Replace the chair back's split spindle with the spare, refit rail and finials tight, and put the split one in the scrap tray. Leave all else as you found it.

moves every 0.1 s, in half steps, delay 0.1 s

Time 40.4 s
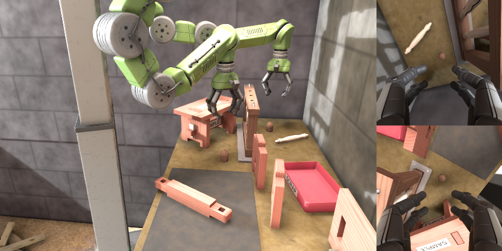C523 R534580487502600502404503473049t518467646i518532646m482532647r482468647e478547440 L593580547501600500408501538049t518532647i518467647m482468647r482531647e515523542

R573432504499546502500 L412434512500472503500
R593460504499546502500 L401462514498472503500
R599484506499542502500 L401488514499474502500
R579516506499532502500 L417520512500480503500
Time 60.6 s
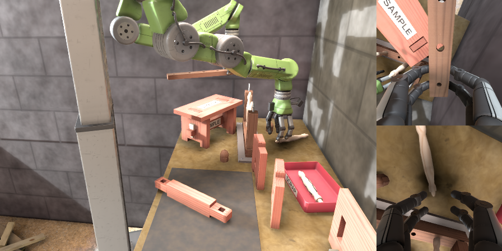C523 R589618511500600498532499405046t518469647i518531646m482531647r482468647e528529473 L548566571500600500479500598030t518523646i518477646m482477646r482523646e478527546

hold
hold
hold
hold
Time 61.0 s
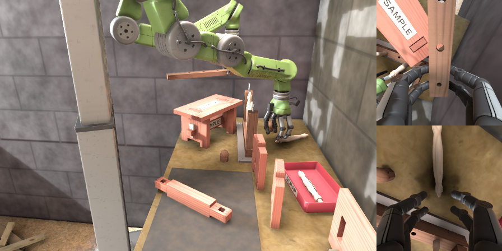C523 R589618512499600499536500407046t518469647i518531646m482531647r482468647e528529473 L548566571500600500479500598030t518523646i518477646m482477646r482523646e478527546

R498498499
Re494520495
R498498496e494520495
R498498496
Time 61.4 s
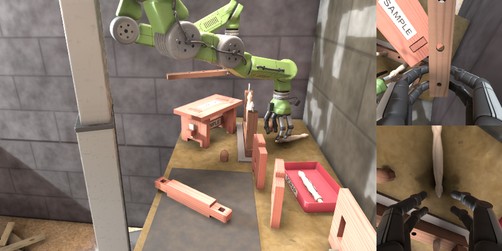C523 R589618512500600500536500407046t518469647i518531646m482531647r482468647e527531473 L548566571500600500479500598030t518523646i518477646m482477646r482523646e478528546

hold
hold
R495518496t500503500i500498500m500497500r500503500e508490503
R495534496t500505500i500495500m500495500r500506500
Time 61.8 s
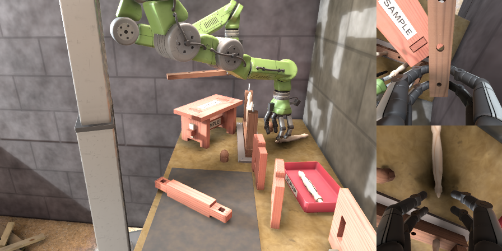C523 R589619512500600500536500407046t518469647i518531646m482531647r482469647e528531473 L548566571500600500479500598030t518523646i518477646m482477646r482523646e478528546

R495540496500498500500m500495500
R498536499t500505500i500495500m500495500r500506500
R498522499501500498500t500505500i500495500m500495500r500506500
Rt500505500m500495500r500506500
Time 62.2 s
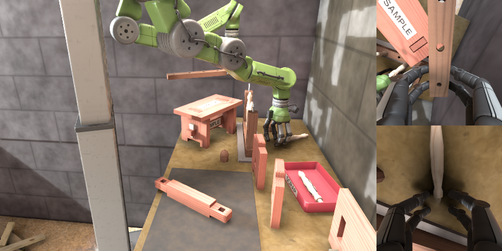C523 R589627511499600499536500407034t518476647i518525646m482525647r482476647e530532474 L548566571500600500479500598030t518523646i518477646m482477646r482523646e478528546

Rt500505500i500496500m500495500r500506500
Rt500505500i500496500m500495500r500506500
Rt500505500i500496500m500495500r500506500
Rt500505500i500496500m500495500r500506500
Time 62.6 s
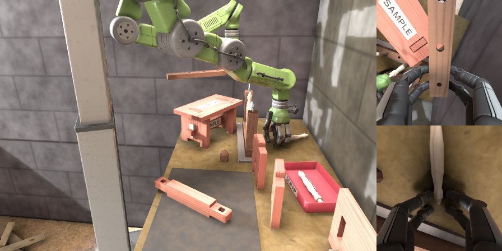C523 R589627511500600500536500407023t518482647i518521646m482519647r482482647e529532474 L548566571500600500479500598030t518523646i518477646m482477646r482523646e478527546

Rt500505500i500496500m500495500r500506500
Rt500505500i500496500m500495500r500506500
Rt500505500i500496500m500495500r500506500
Rt500499500i500501500m500495500r500506500
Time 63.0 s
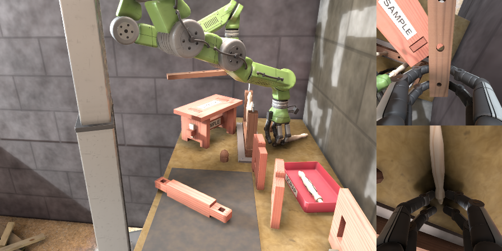C523 R589627512500600500536500407016t518486647i518518647m482514647r482489647e529532474 L548566571500600500479500598030t518523646i518477646m482477646r482523646e478527546

Rm500495500r500506500 Lm499553461r499448462
Rm500495500r500506500
Rm500494500
Rt500501500i500499500m500497500r500501500
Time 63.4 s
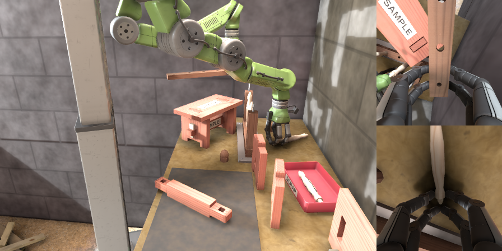C523 R589627511500600500536500407018t518485647i518519647m482508647r482494647e529532474 L548566571500600500479500598030t518523646i518477646m482477646r482523646e478527546

Rt500505498i500494498m500494497r500506497
Rt500509497i500488496m500490494r500511494
Rt500510496i500485495m500486493r500515493
Rr500514493
R498494499t500508497i500489496m500489495r500512494e508484503
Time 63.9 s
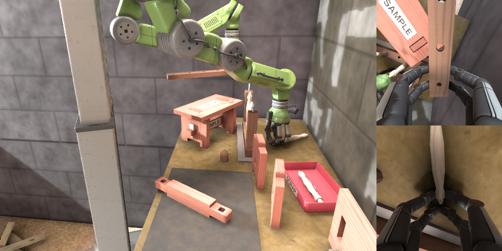C523 R589627511500600500536500407014t518487646i518517646m482507646r482496646e529532474 L548566571500600500479500598030t518523646i518477646m482477646r482523646e478527546

R500476497t500506498i500492497m500492496r500509496e498488499
R501456498t500505498i500493498m500493497r500507497e489498491
R500442497t500504499i500495499m500495498r500506498e486502489
R503430500t500503499i500496499m500495498r500505498
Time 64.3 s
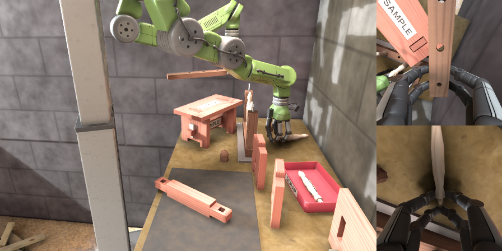C523 R589621511500600500536500407014t518487646i518517646m482507646r482496646e527531472 L548566571500600500479500598030t518523646i518477646m482477646r482523646e478527546

R504426501m500496499r500504498
R506428502t500502499i500496499
R512428504m500497499r500504498
R513430505i500497499r500503499
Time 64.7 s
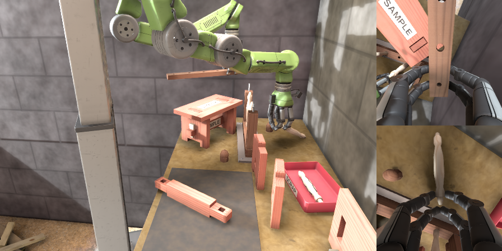C523 R591606512500600500536500407015t518486647i518518647m482508647r482495647e527527472 L548566571500600500479500598030t518523646i518477646m482477646r482523646e478527546

R519430508
R522432507
R525432507
R525432507m500497499
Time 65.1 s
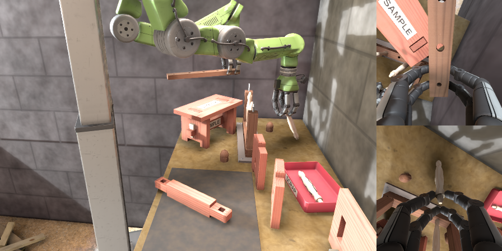C523 R595592514500600500536500407016t518486646i518518647m482508647r482495647e530520474 L548566571500600500479500598030t518523646i518477646m482477646r482523646e478527546

R518438506e520474510
R509448502e512484507
R501468498e506492502
hold
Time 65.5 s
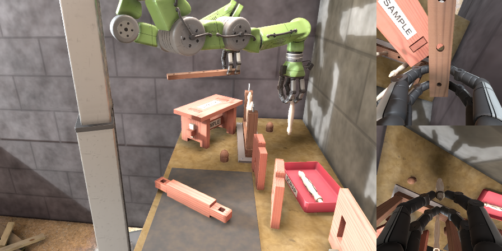C523 R599581515500600500536500407016t518486646i518518647m482508647r482495647e533516475 L548566571500600500479500598030t518523646i518477646m482477646r482523646e478527546

hold
hold
R489498501500514500500t500505498i500492497m500492496r500508496
R479496504500534500500t500518491i500473487m500474485r500526484
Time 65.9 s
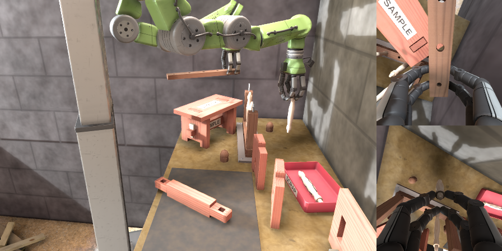C523 R599580515500600500535500406015t518486646i518518647m482508647r482495647e532516475 L548566571500600500479500598030t518523646i518477646m482477646r482523646e478527546

R464496507500554500500t500531481i500456471m500458467r500542466
R455494508498570499500t500539472i500448458m500451453r500549451
R449494511497580500500i500449458
R449492511497584500500
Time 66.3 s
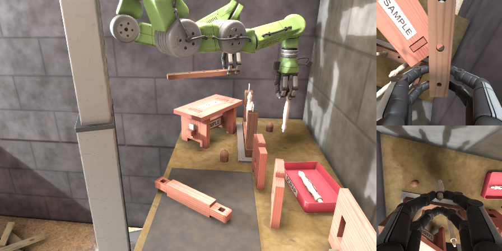C523 R592579517500600499494499400011t518489645i518516645m482506645r482497645e526521474 L548566571500600500479500598030t518523646i518477646m482477646r482523646e478527546

R449492513500586500500
R449494511500586500500
R449494511498584499500
R449494511497586500500
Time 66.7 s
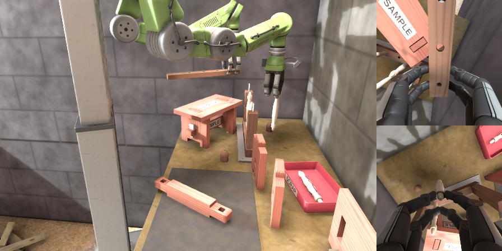C523 R581578520500600499438499422011t518489645i518516645m482506645r482497645e519526473 L548566571500600500479500598030t518523646i518477646m482477646r482523646e478527546

R447492512497586500500
R449492511498584499500
R451494510498582499500
R453494511498578499500
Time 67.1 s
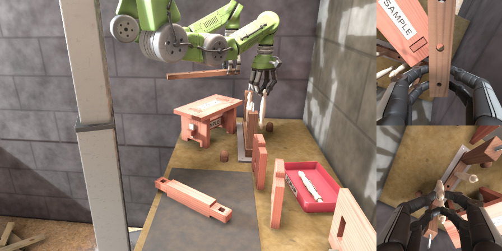C523 R571577522500600498404500471011t518489645i518516645m482506645r482497645e514530473 L548566571500600500479500598030t518523646i518477646m482477646r482523646e478527546

R461494508498564499500
R471498505498546499500
R486498502500526500500
hold
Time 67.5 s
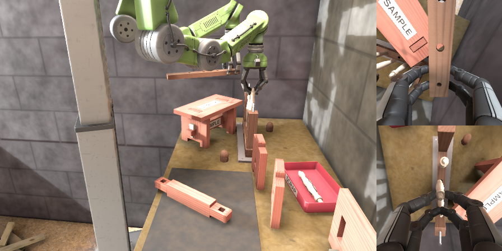C523 R564576524500600497401501512011t518489645i518516645m482506645r482497645e511532473 L548566571500600500479500598030t518523646i518477646m482477646r482523646e478527546

hold
R498510496500498503500 Lt501463480m499553461r499448462
R498520496
R498522496502500501500
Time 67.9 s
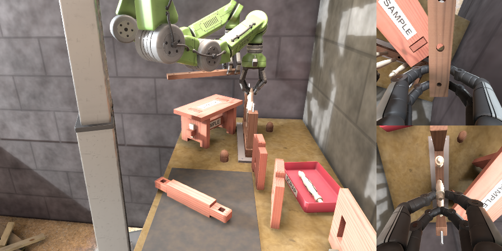C523 R564578524499600497401499514011t518489645i518516645m482506645r482497645e511533473 L548566571500600500479500598030t519523646i518477646m482477646r482523646e478527546

R500516497
R500514497
R497512498
R497512498
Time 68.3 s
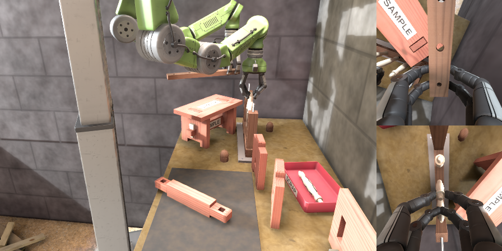C523 R564582524498600498401499514011t518489645i518516645m482506645r482497645e511535472 L548566571500600500479500598030t519523646i518477646m482477646r482523646e478527546

R498512496
Rt500536475i500448458
hold
R497508498
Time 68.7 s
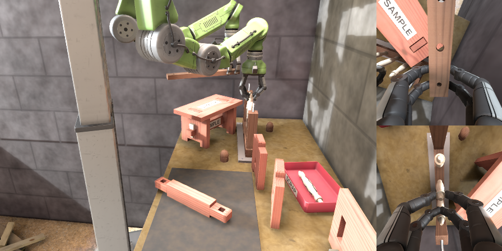C523 R564582524499600498401499514011t518489645i518516645m482506645r482497645e511535472 L548566571500600500479500598030t519523646i518477646m482477646r482523646e478527546

hold
R497510498
R497516495
R497522495
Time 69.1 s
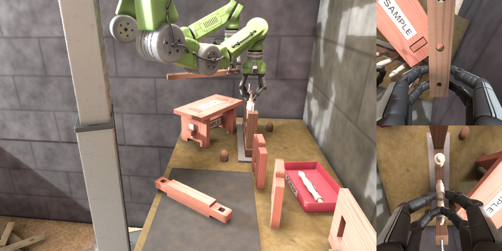C523 R564583524499600498401499514011t518489645i518516645m482506645r482497645e511536473 L548566571500600500479500598030t519523646i518477646m482477646r482523646e478527546

R495526493
R495532493
R495536493t500537473i500449459
R495536493
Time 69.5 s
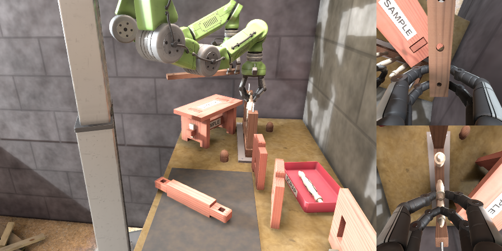C523 R564585524499600497401500514011t518489645i518516645m482506645r482497645e511537472 L548566571500600500479500598030t519523646i518477646m482477646r482523646e479527546

R495530493
hold
hold
R497516495t500520489i500469484m500470481r500530480
R500506497t500499500i500499501m500499500r500501500
